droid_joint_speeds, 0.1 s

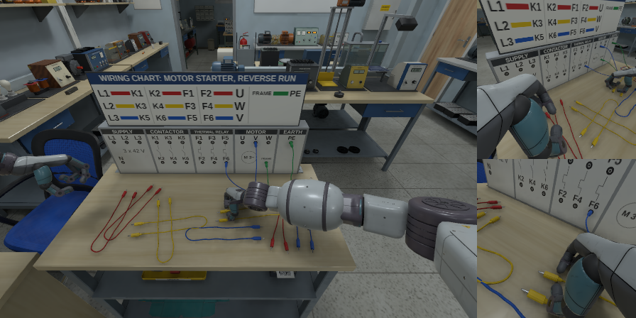R joints 77 32 -93 92 -145 41 -106, 711 47 799, -7 30 -95, 98 22 0, 12, tips 24 35 133, 26 81 135, 9 54 92. L joints 106 80 -109 81 141 -51 -33, 643 542 1022, -16 -47 -87, -94 34 -1, 13, tips 24 -35 133, 26 -82 136, 8 -54 93. Torso joints 531. Base. Head 0 38. Camera 162 0 1520, 79 0 -62, 0 -100 0

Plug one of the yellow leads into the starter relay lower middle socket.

[0.00, 0.00, 0.00, 0.00, 0.00, 0.00, 0.00, 0.90, 0.000, 0.000, 0.000, 0.000, 0.000, 0.000, 0.000, 0.000, 0.000, 0.00, 0.00, 0.00, 0.00, 0.00, 0.00, 0.00, 0.89, 0.000, 0.000, 0.000, 0.000, 0.000, 0.000, 0.000, 0.000, 0.000, 0.000, 0.000, 0.000, 0.00, 0.00, 0.00]
